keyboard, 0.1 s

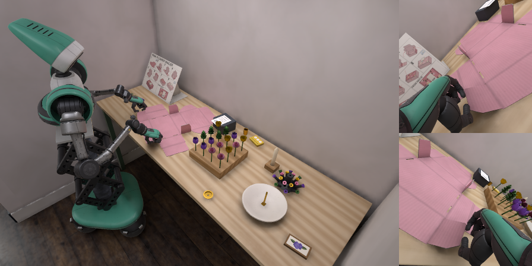R -282 982 1086, 1 100 0, 91 -1 41, 6, tips 17 32 106, 18 63 107, 6 43 74, -9 40 66, -21 39 59. L -439 982 1429, 1 100 2, -91 1 -42, 7, tips 17 -31 106, 18 -63 107, 6 -43 75, -9 -40 66, -21 -39 59. Base. Camera 1026, 0 64 77, 100 1 0

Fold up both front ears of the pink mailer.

R> a6 r2 w10 i1 j1 x1 L> d5 r3 s10 k1 l1 x1 index 0 -2 1
